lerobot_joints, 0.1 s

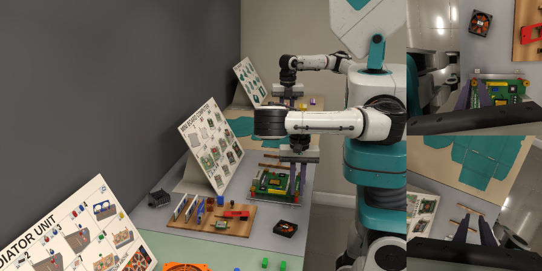R joints 98 71 -88 122 -83 97 128, 370 -310 168, 0 0 -100, -97 -23 0, 26. L joints 96 27 -110 131 83 -74 24, 280 81 51, 0 0 -100, 99 16 0, 18. Torso joints 399. Base. Camera 193 1304 722, 31 -88 -36, -95 -32 -3
{"right_j1.pos": 97.7, "right_j2.pos": 71.4, "right_j3.pos": -88.0, "right_j4.pos": 121.8, "right_j5.pos": -82.9, "right_j6.pos": 96.6, "right_j7.pos": 127.6, "right_grip.pos": 21, "left_j1.pos": 95.8, "left_j2.pos": 26.6, "left_j3.pos": -109.5, "left_j4.pos": 131.4, "left_j5.pos": 82.7, "left_j6.pos": -74.0, "left_j7.pos": 24.1, "left_grip.pos": 14, "t1.pos": 398.7, "forward.pos": 0.0, "left.pos": 0.0, "turn_left.pos": 0.0}

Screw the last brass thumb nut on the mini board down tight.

{"right_j1.pos": 97.8, "right_j2.pos": 71.4, "right_j3.pos": -87.9, "right_j4.pos": 121.8, "right_j5.pos": -82.8, "right_j6.pos": 96.7, "right_j7.pos": 127.6, "right_grip.pos": 20, "left_j1.pos": 97.4, "left_j2.pos": 26.2, "left_j3.pos": -110.7, "left_j4.pos": 131.5, "left_j5.pos": 83.5, "left_j6.pos": -72.7, "left_j7.pos": -4.5, "left_grip.pos": 11, "t1.pos": 398.1, "forward.pos": 0.2, "left.pos": 0.0, "turn_left.pos": 0.0}
